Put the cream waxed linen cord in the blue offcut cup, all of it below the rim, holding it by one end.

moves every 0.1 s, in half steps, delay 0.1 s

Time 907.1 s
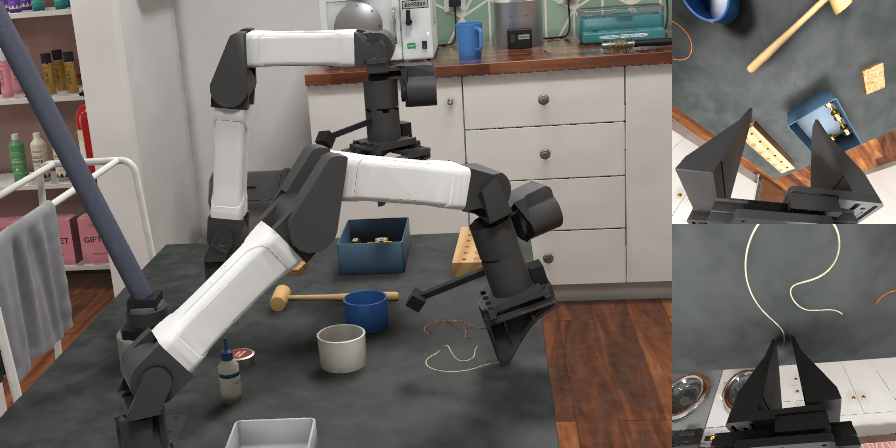C517 R548657587524597499495502600020 L506618676498600500445499583075

R498574504498500508480
hold
hold
hold
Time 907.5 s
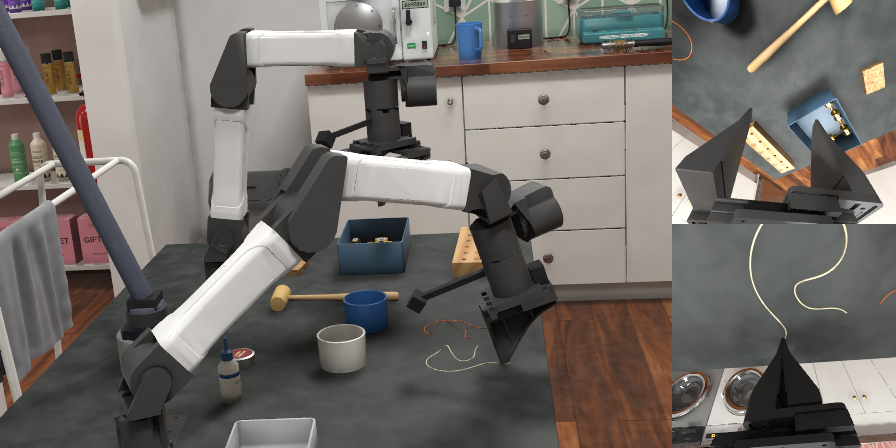C517 R549657587524597498495503600000 L506618676498600500445499583075

hold
R498556510500500506500
R498530510502500504500
R498504508504500500500
R498478508504500498500
R498458508504500496500
R500440508506500494500
R504440510
R508450512506500490500
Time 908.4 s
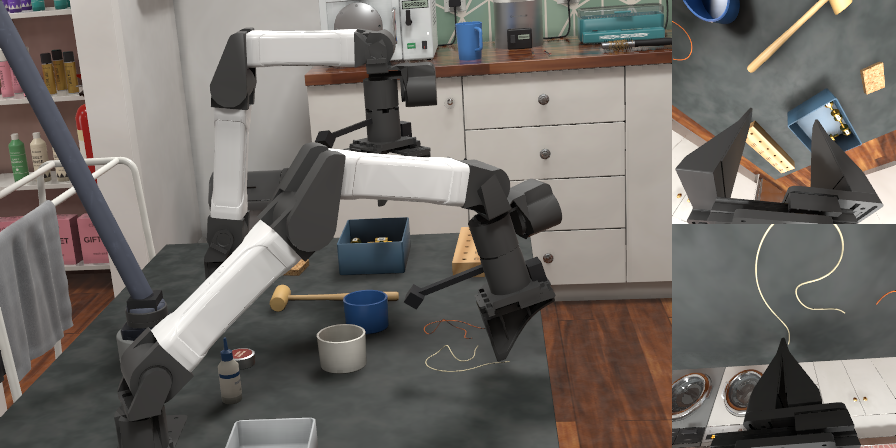C517 R548653586523597498495503600000 L506618676498600500445499583075

hold
hold
R504480506504500496516
hold
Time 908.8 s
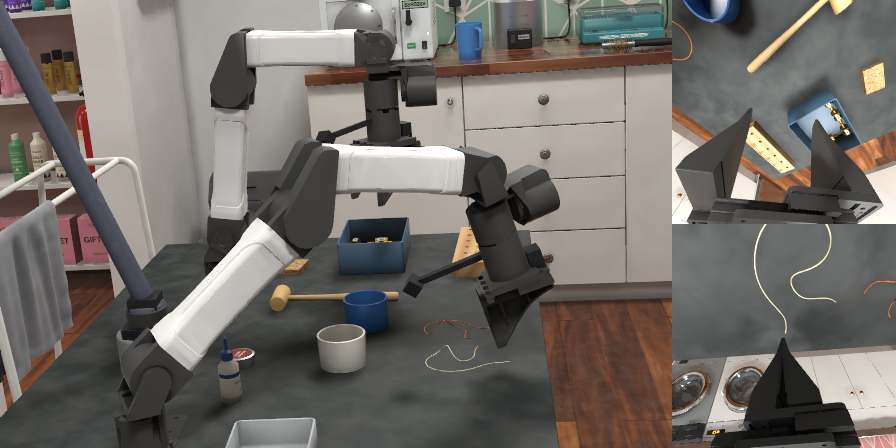C517 R548650587525597499495502600000 L506618676498600500445499583075

R502480508
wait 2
R500490506502498498500
R496504506500492504500
R494516506498486508500
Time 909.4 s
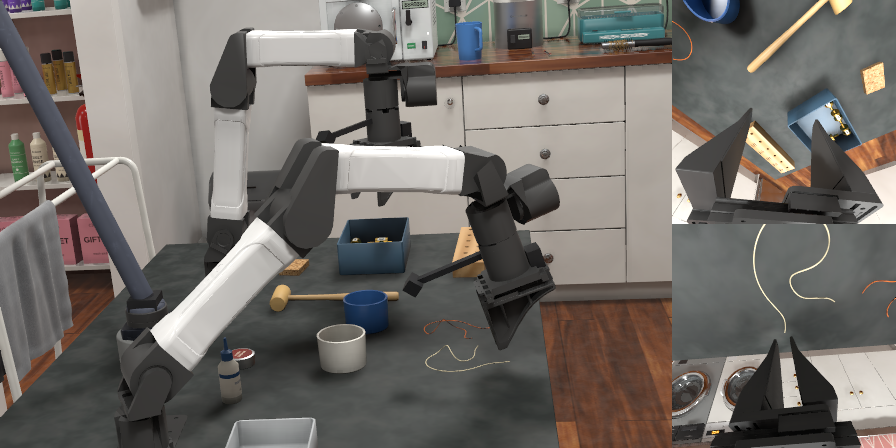C517 R548650587525597499495502600016 L506618676498600500445499583075

R492530506496484512500
R492540504498488512500
R494542504498492510500
R496538504
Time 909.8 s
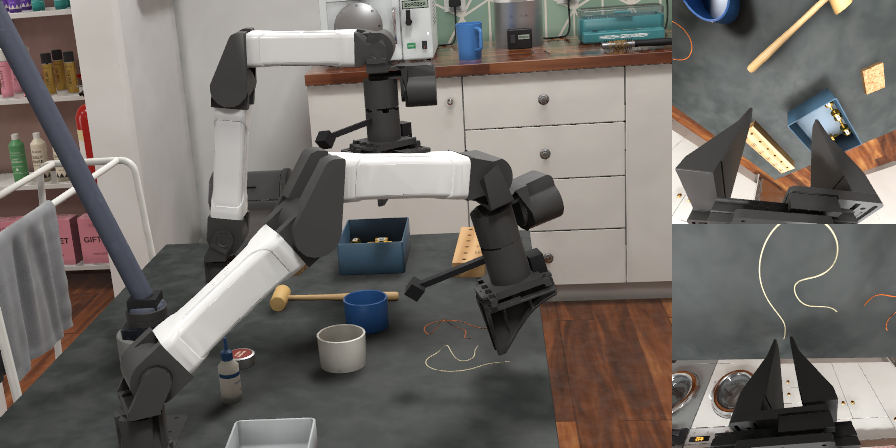C517 R547654587519598499487503599016 L506618676498600500445499583075

R496538502500498506500
R494548502500498508500
R496558504498498508500
R496582504498498512500
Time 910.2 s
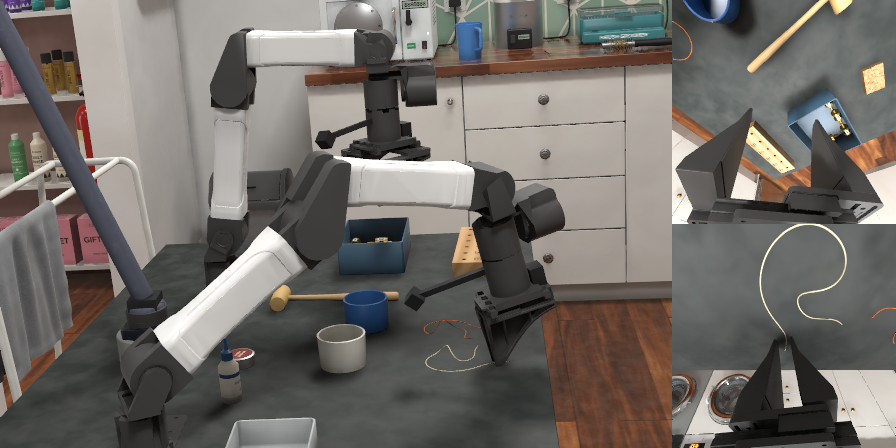C517 R547657587518598499485503599016 L506618676498600500445499583075

R496610502498500514500
R496620506498498514500
R496622502498500514484
hold
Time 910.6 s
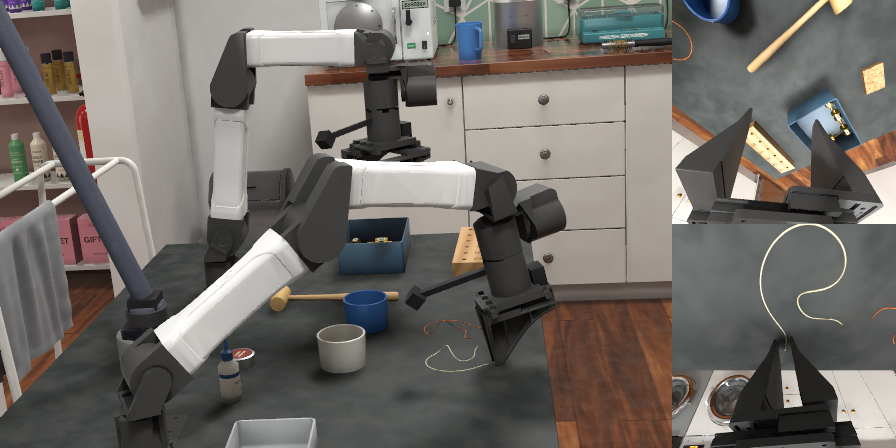C517 R547657587517599499486503599016 L506618676498600500445499583075

hold
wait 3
R492592504498500512500
R490564504498500508500
R492538502498500506500
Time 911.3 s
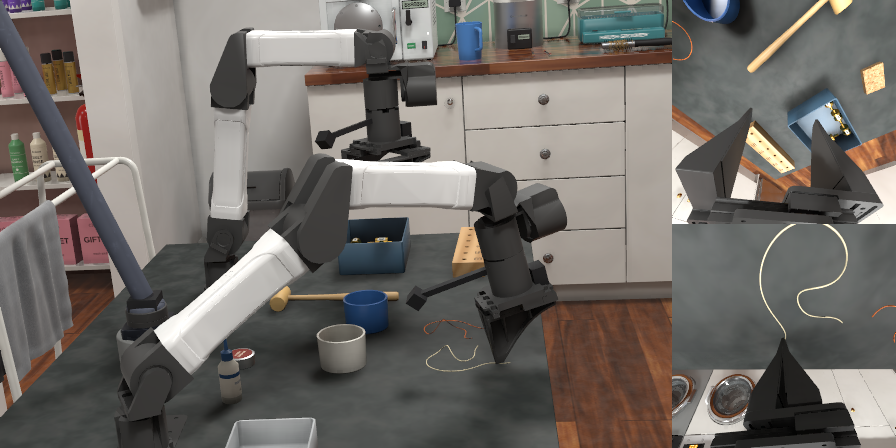C517 R547657587518598499485503599000 L506618676498600500445499583075

R490516502498500506500
R492494504500500502500
R496472506502500496500
R498454506502500492500
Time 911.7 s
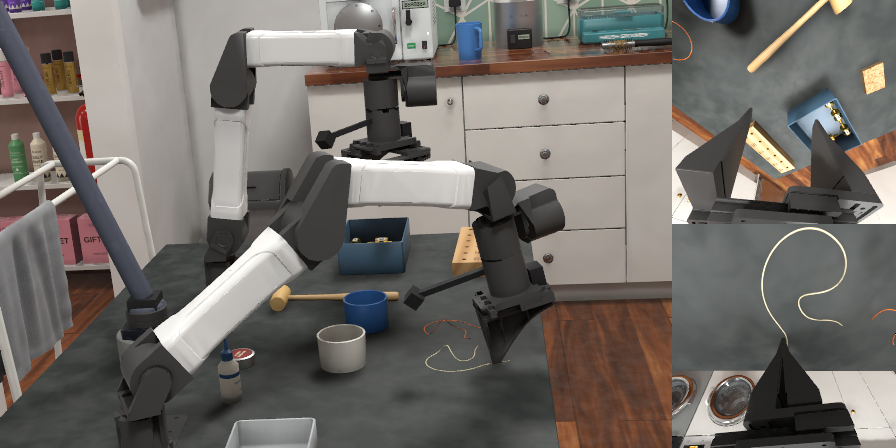C517 R546656587517598499485504599000 L506618676498600500445499583075

R500438506502500490500
R502442504502500490500
R506456504
hold
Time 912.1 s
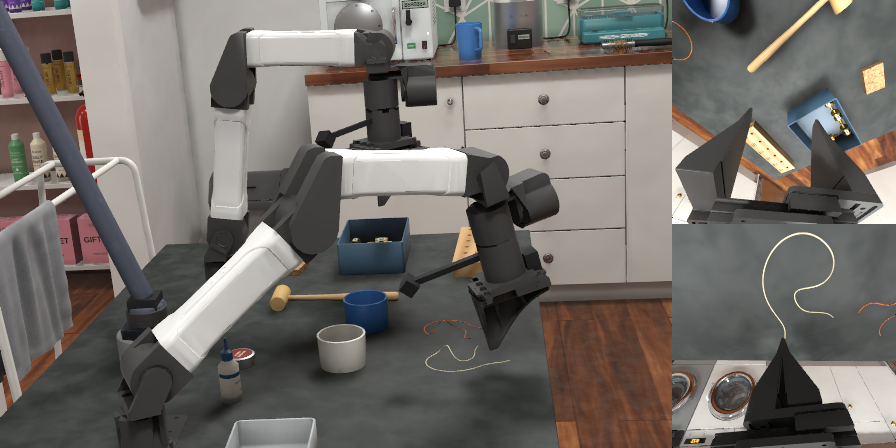C517 R546650587520598500485504599000 L506618676498600500445499583075

hold
R486482504500494500500
R468482504500486506500
R450486504500480512500
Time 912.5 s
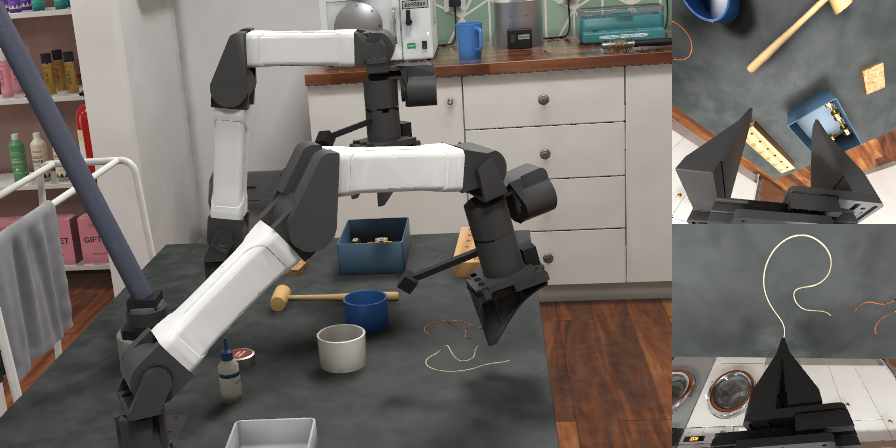C517 R544648588519598501481503598000 L506618676498600500445499583075

R438494504498480518500
R428506501496486520500
R432516501496494516500
R450522502496498510500
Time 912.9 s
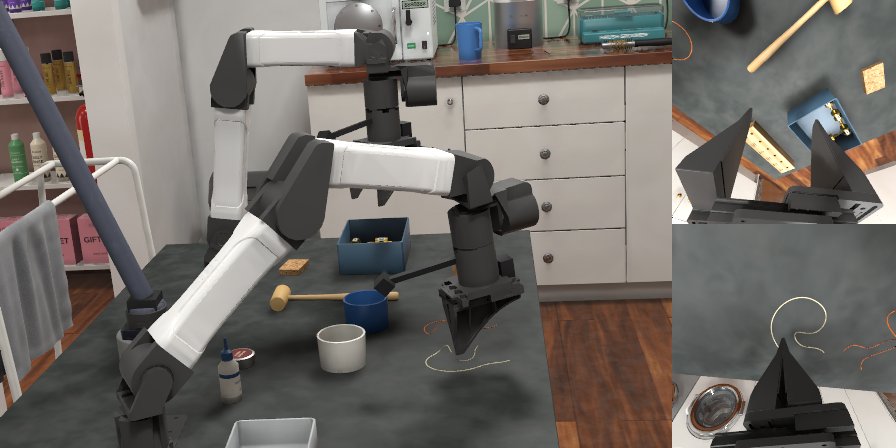C517 R534650588509600500472503596000 L506618676498600500445499583075

R474526504
R490522504
R494522504502500500500
R496526504
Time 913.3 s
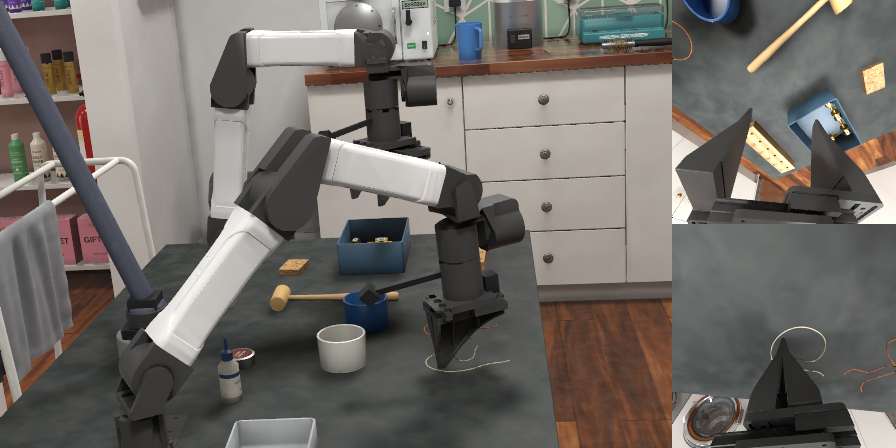C517 R528655587505600498472503596000 L506618676498600500444499583075

R498532504
R494538502
R486542498
R470544488
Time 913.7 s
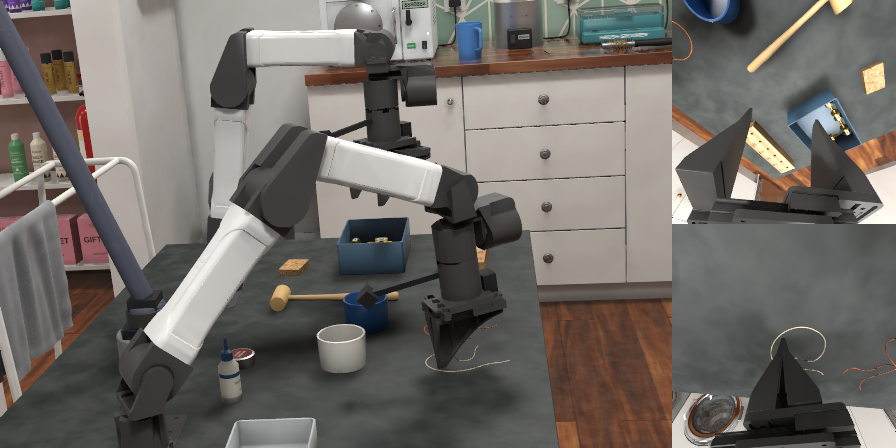C517 R527656587507600499472503596000 L506618676498600500445499583075

R448544478
R426544467
R404544457
R384542447
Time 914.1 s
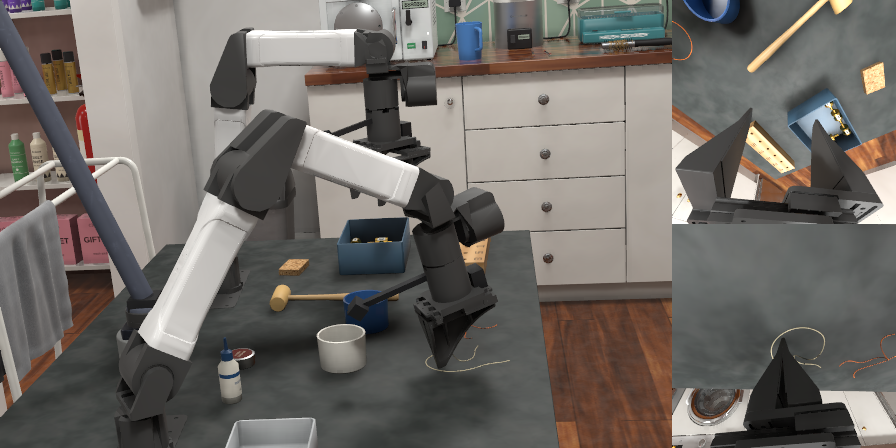C517 R526657586521598506472501596000 L506618676498600500445499583075

R368538439 L500498502
R368514439
R376486443480498546510
R410454459484498538508
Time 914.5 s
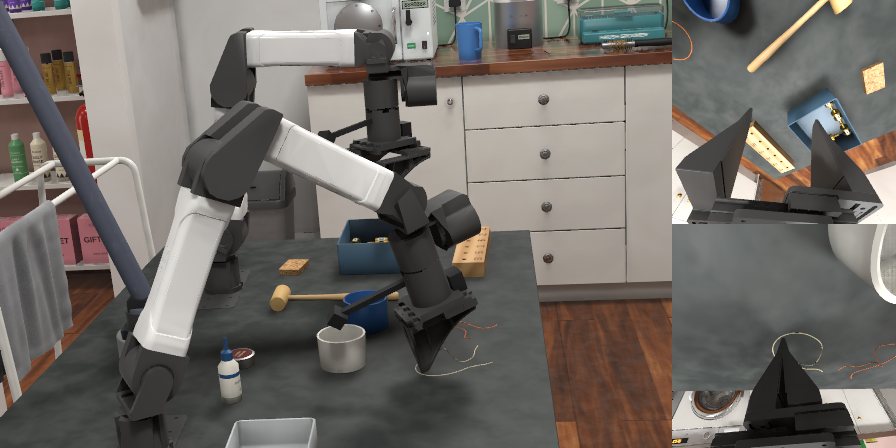C517 R518656582520598505472501596000 L506618676498600500444499583075

R458426480490500524518
R522422498498504508500
R570440507502510498516
R590476503502516500500
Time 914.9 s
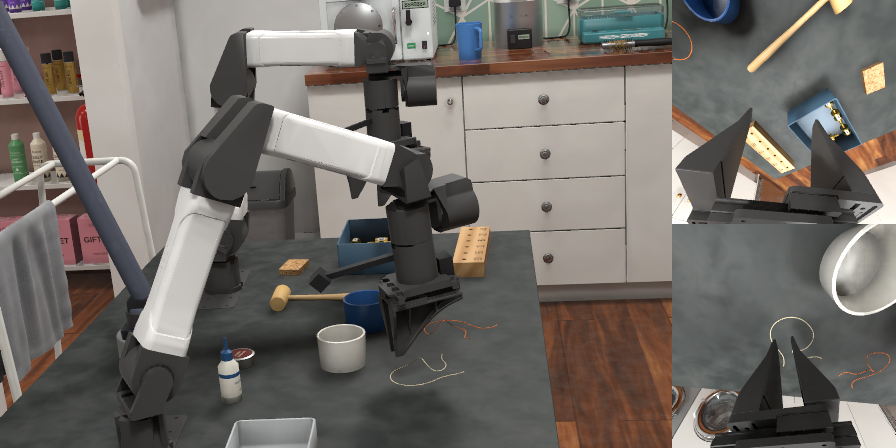C517 R514645579506600498473503596029 L506618676498600500444499583075

R592500497500518506509
R580510495500516506500
R562510496500512504500
R536504498
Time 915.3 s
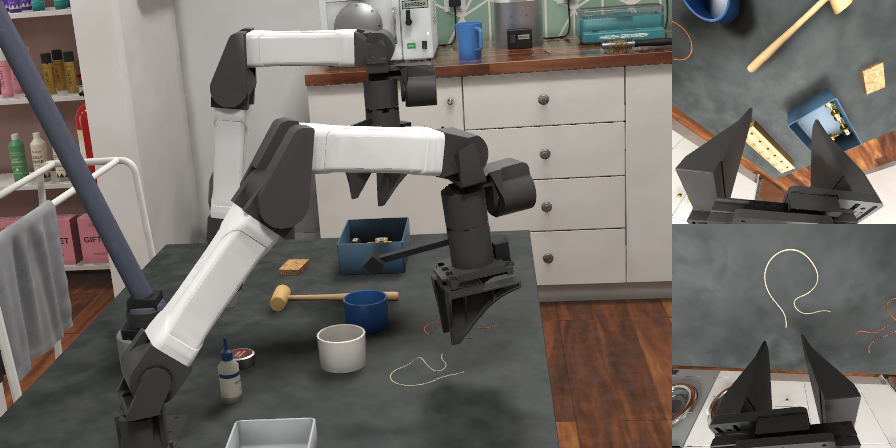C517 R532643579504600498484503599042 L506618676498600500444499583075

hold
R506502500502502500500
hold
hold
R488538500498504512488
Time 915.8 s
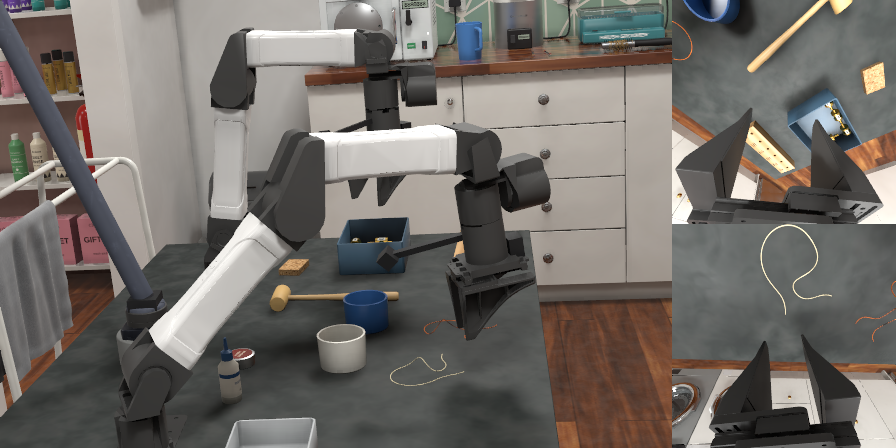C517 R535642579506600499485502599042 L506618676498600500444499583075

R480564502496508520479
R482572504496510520500
R484566506498508516500
R488552506498506512500
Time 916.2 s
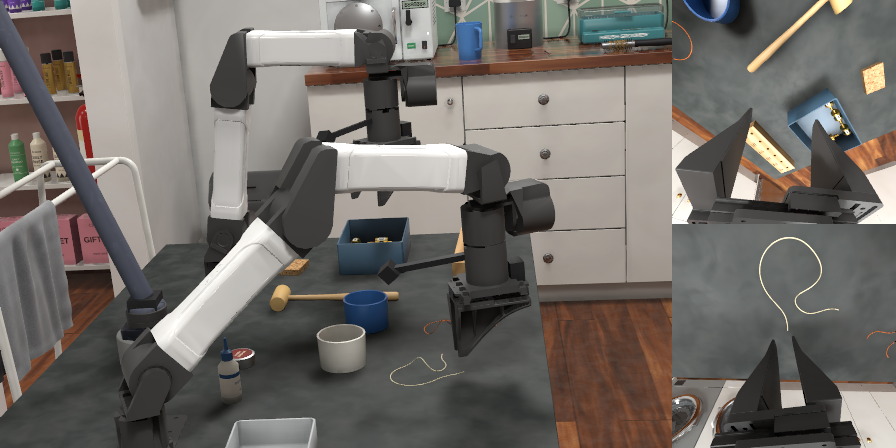C517 R533650579498600497488503599021 L506618676498600500444499583075

R494542504498504508497
R498536502
R498538502
R496550504
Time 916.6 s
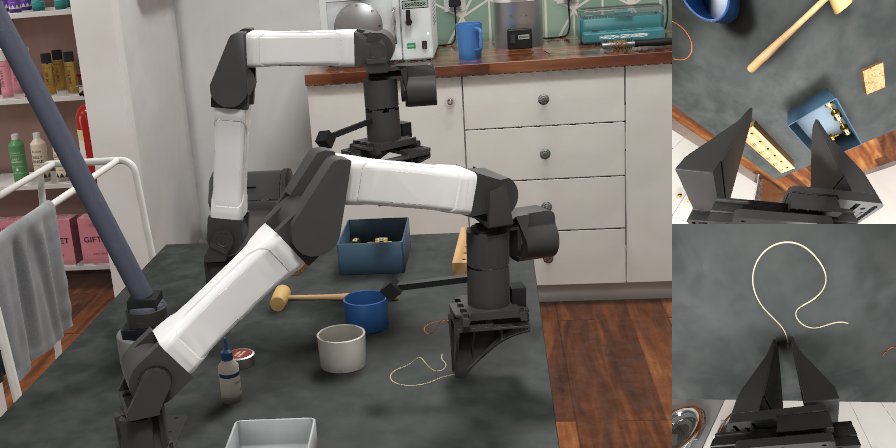C517 R532656580494600496490504599018 L506618676498600500444499583075

R496570502500500504500
R496574502
R496574504500500506482
hold
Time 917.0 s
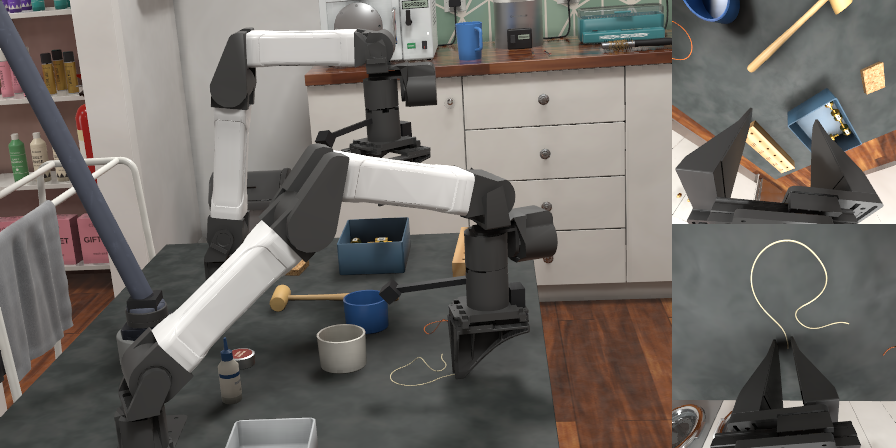C517 R532657580496600496490503599018 L506618676498600500444499583075

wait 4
R496568504
R496546504
R494518506
R496490504500500504500
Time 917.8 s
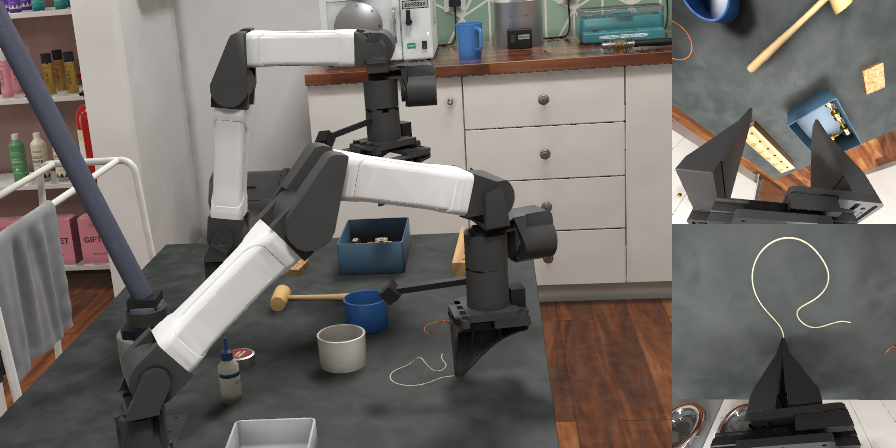C517 R532657579496600496491503599000 L506618676498600500444499583075

R500466504502500498500
R502452506504500494500
R502442508506500490500
R504446508506500488500
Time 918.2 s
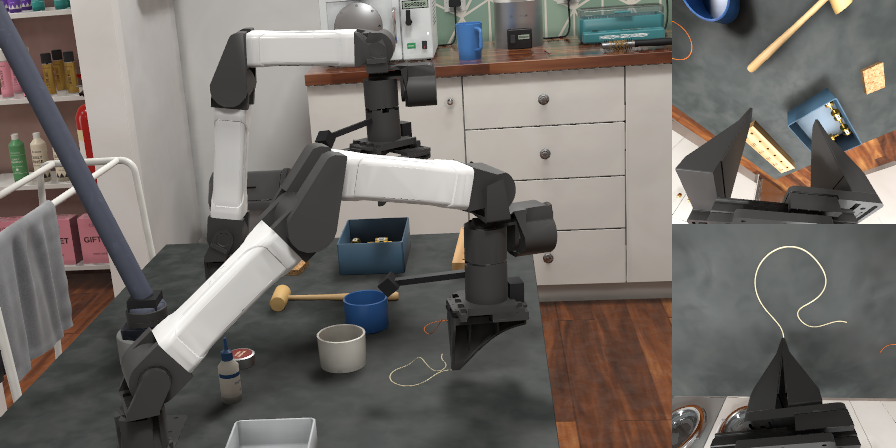C517 R531653579494600496490504599000 L506618676498600500444499583075

hold
hold
hold
R498480506502500494500
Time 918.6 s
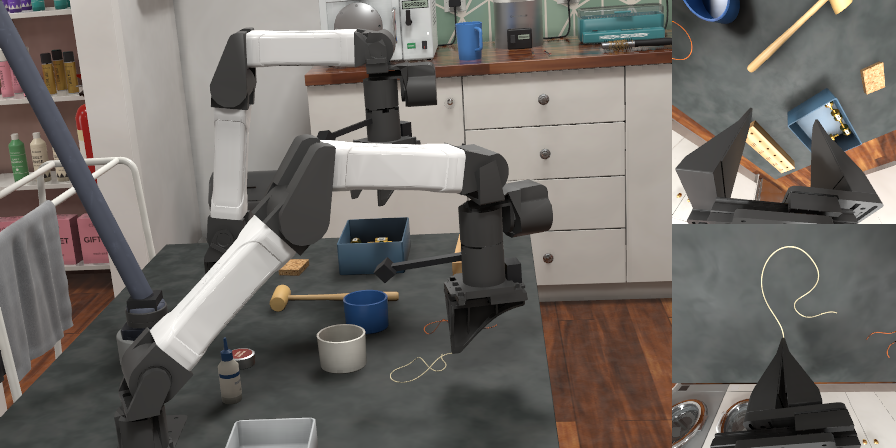C517 R531648579498600498491502600000 L506618676498600500444499583075

R498468506504500490500
R498450506506500488500
R498432510508500484500
R494412516510500478500
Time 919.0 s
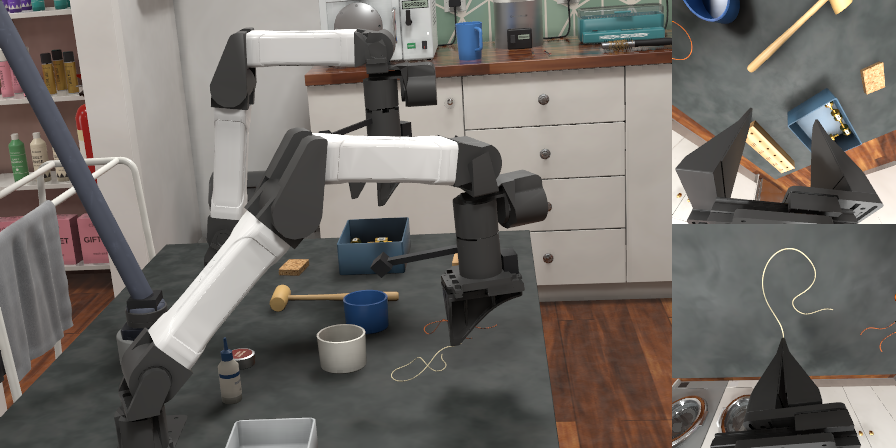C517 R531644580502600499491501600000 L506618676498600500444499583075

R490396520514502474500
R488390524518502472500
R488390528518502472500
R484392530518504472500
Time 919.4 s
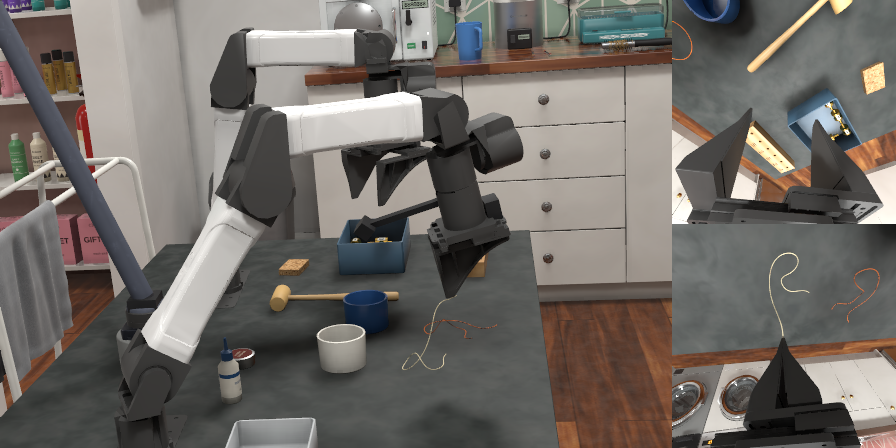C517 R531626583519598508491494599000 L506618676498600500444499583075

R482390532520504470500
R478384538520504468500
R472382544522504466500
R468384554522502464500
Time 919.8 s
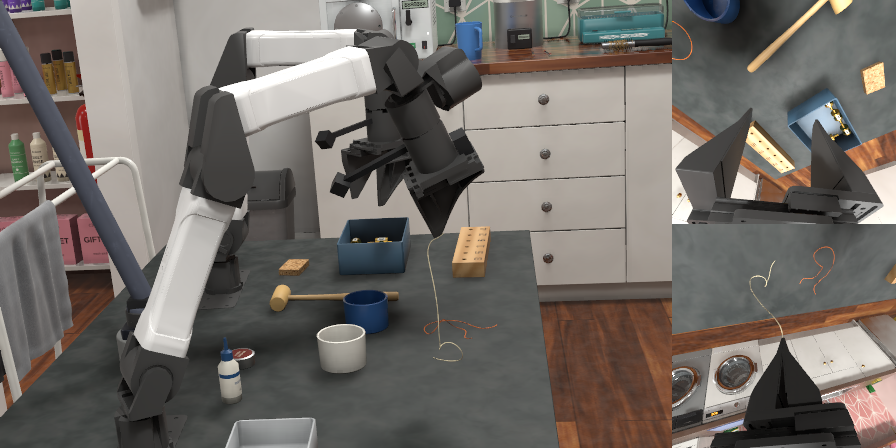C517 R527604590539590520491482598000 L506618676498600500444499583075

R468384558522504462500
R462392564520504462500
R461400568520504464500
R457414574518504468500
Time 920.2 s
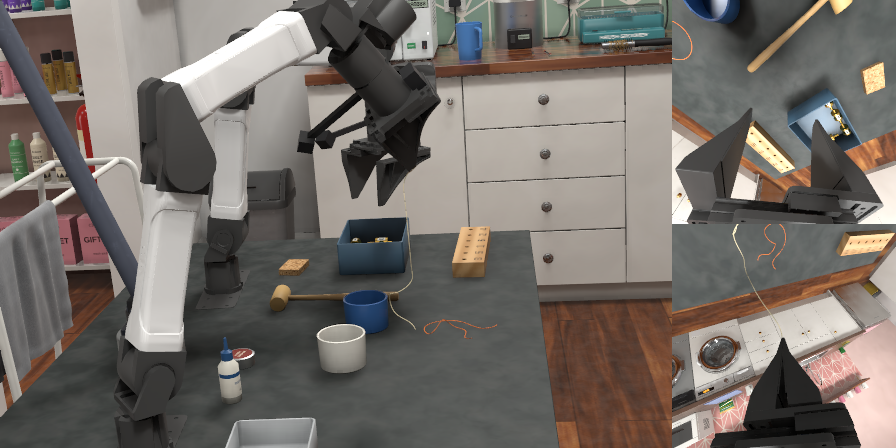C517 R522586600557576530488472595000 L506618676498600500444499583075

R453432578514504474500
R453452578510504482500
R455464574508502486500
R464478564
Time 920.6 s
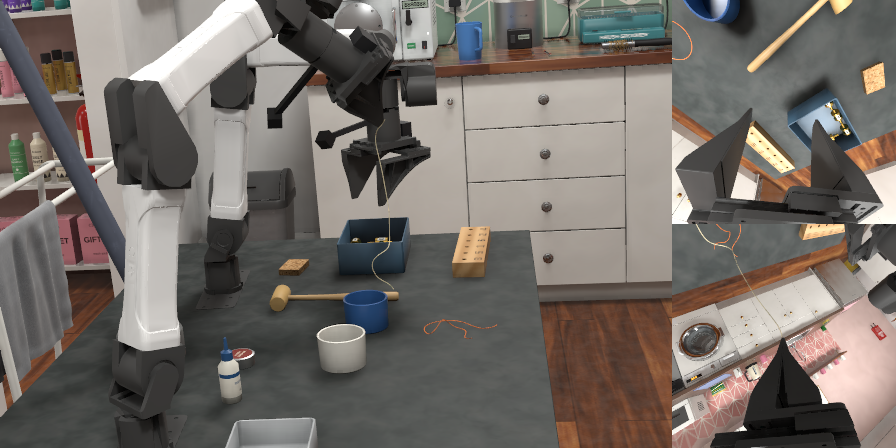C517 R513574615569563535484466593000 L506618676498600500444499583075

R470494558
R478504550500502500500
R484510538
R488508528
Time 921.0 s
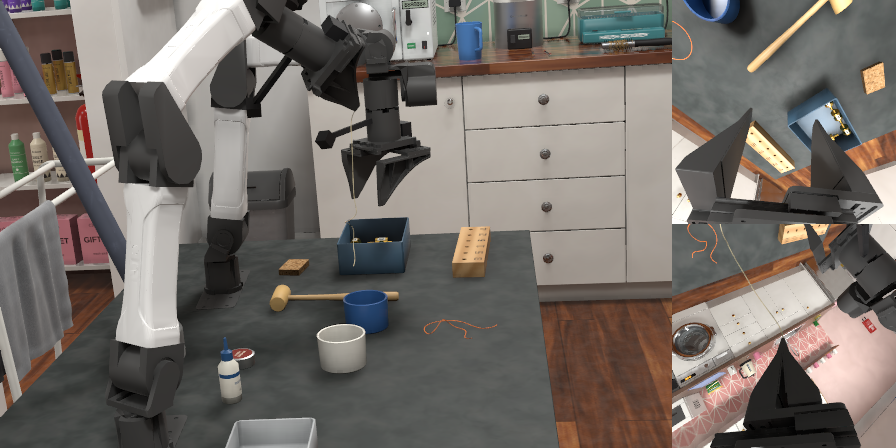C517 R506571627572559537483463592000 L506618676498600500444499583075

R494504518
hold
hold
R500504502
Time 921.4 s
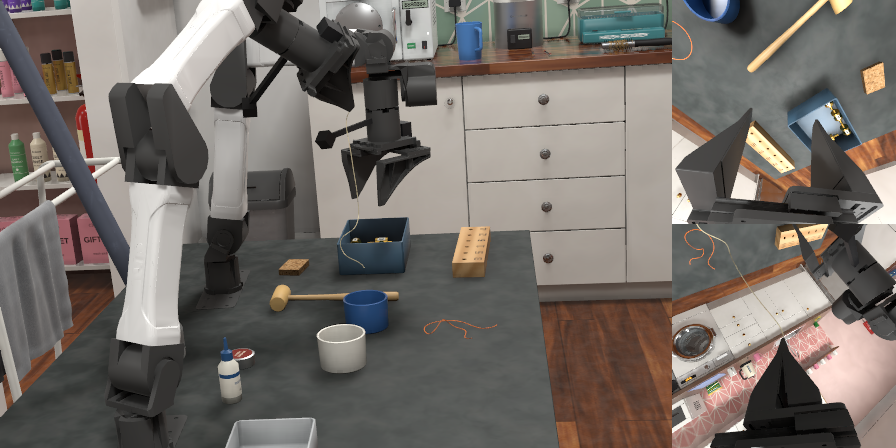C517 R505571630572559537483463592000 L506618676498600500444499583075

hold
hold
hold
hold
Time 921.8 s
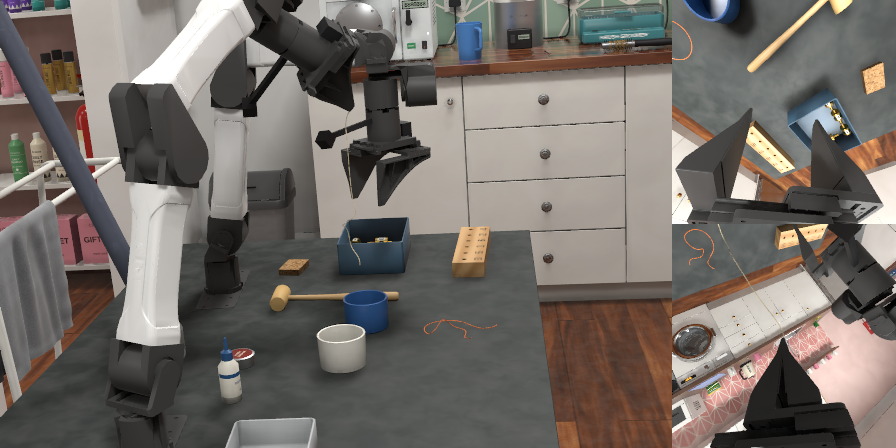C517 R505571630572559537483463592000 L506618676498600500444499583075

hold
hold
hold
hold
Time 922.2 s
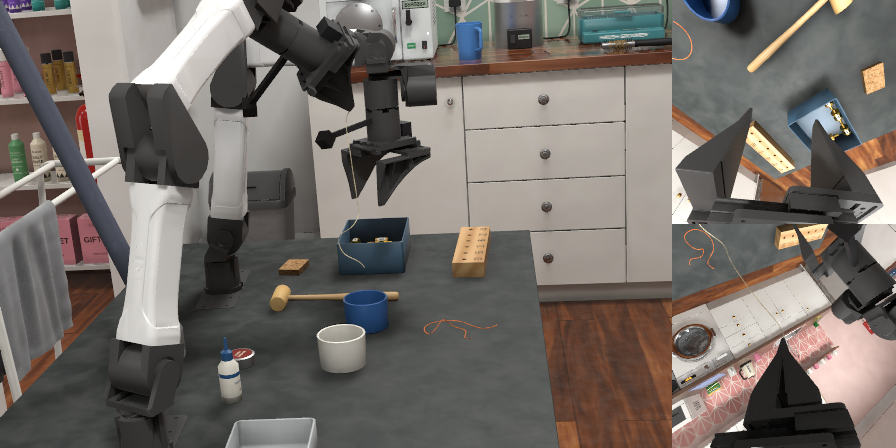C517 R505571630572559537483463592000 L506618676498600500444499583075

hold
hold
hold
hold
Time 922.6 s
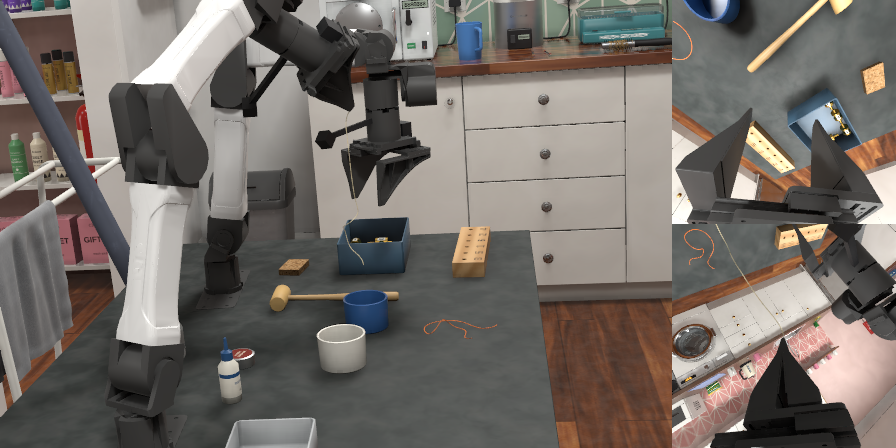C517 R505571630572559537483463592000 L506618676498600500444499583075

hold
hold
hold
hold
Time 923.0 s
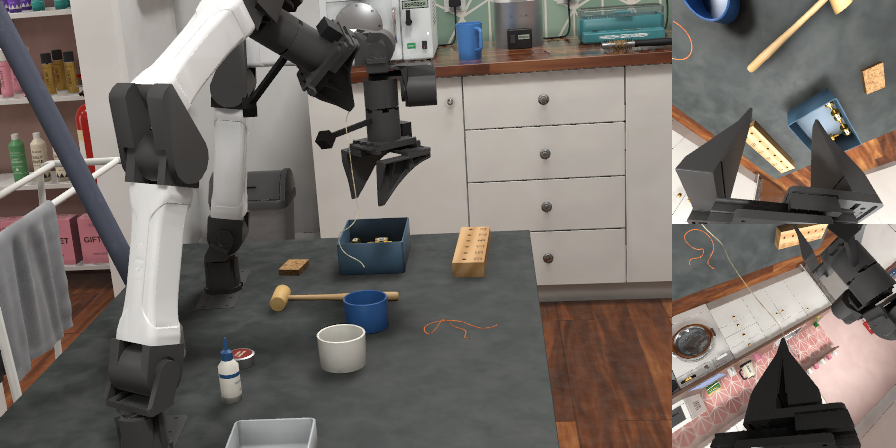C517 R505571630572559537483463592000 L506618676498600500444499583075

hold
hold
hold
hold
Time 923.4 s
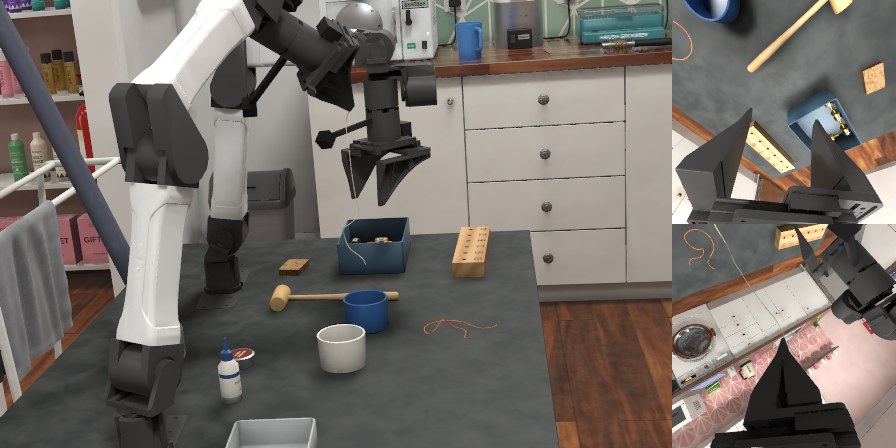C517 R504571630572559537483463592000 L506618676498600500444499583075

hold
hold
hold
hold
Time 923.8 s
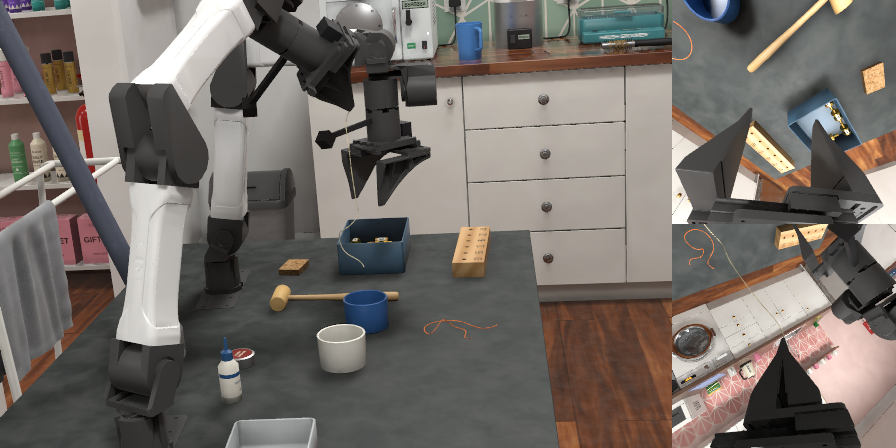C517 R504571630572559537483463592000 L506618676498600500444499583075

hold
hold
hold
hold
